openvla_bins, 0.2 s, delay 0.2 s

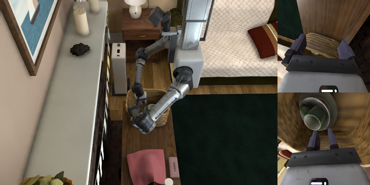R 40 79 2211, 30 64 71, -95 16 25, 26. L 18 241 1977, 32 63 71, -95 17 27, 94. Base. Camera 2383, 0 -66 -75

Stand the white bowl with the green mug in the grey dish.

129 112 110 128 128 128 219 128 128 128 128 128 128 254 128 128 128
